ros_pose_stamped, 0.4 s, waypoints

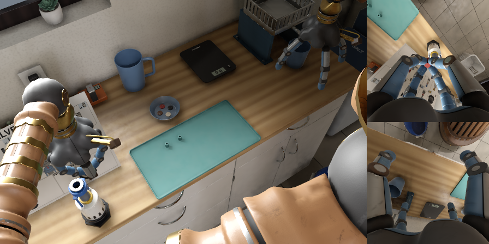R 424 -421 216, 0 0 -100, 64 77 0, 195, tips 0 -110 179, 109 0 179, 0 109 179, -109 0 179. L 627 360 282, 0 -1 -100, -98 21 0, 12, tips 0 15 179, 16 0 179, 0 -17 178, -15 0 179. Camera 131 458 1050, 43 -39 -81, -72 -69 -5
right_pose: {position: {x: 0.4243, y: -0.4213, z: 0.2164}, orientation: {x: -0.341, y: -0.940, z: -0.002, w: 0.001}}
right_gripper: {position: 0.1954}
right_thumb: {thumb_x: 0.0000, thumb_y: -0.1096, thumb_z: 0.1789}
right_index: {index_x: 0.1094, index_y: 0.0000, index_z: 0.1790}
right_middle: {middle_x: 0.0000, middle_y: 0.1094, middle_z: 0.1790}
right_ring: {ring_x: -0.1094, ring_y: 0.0000, ring_z: 0.1790}
left_pose: {position: {x: 0.6265, y: 0.3600, z: 0.2818}, orientation: {x: 0.630, y: -0.776, z: 0.003, w: 0.002}}
left_gripper: {position: 0.0120}
left_thumb: {thumb_x: 0.0000, thumb_y: 0.0149, thumb_z: 0.1787}
left_index: {index_x: 0.0162, index_y: -0.0002, index_z: 0.1786}
left_middle: {middle_x: 0.0000, middle_y: -0.0167, middle_z: 0.1783}
left_ring: {ring_x: -0.0154, ring_y: -0.0003, ring_z: 0.1788}

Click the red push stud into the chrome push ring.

right_pose: {position: {x: 0.4244, y: -0.4214, z: 0.2167}, orientation: {x: -0.341, y: -0.940, z: -0.002, w: 0.001}}
left_pose: {position: {x: 0.6399, y: 0.4047, z: 0.2857}, orientation: {x: 0.631, y: -0.776, z: 0.001, w: 0.001}}
left_gripper: {position: 0.0000}
left_thumb: {thumb_x: 0.0000, thumb_y: 0.0038, thumb_z: 0.1723}
left_index: {index_x: -0.0010, index_y: -0.0002, index_z: 0.1686}
left_middle: {middle_x: -0.0001, middle_y: -0.0005, middle_z: 0.1689}
left_ring: {ring_x: 0.0019, ring_y: -0.0001, ring_z: 0.1685}
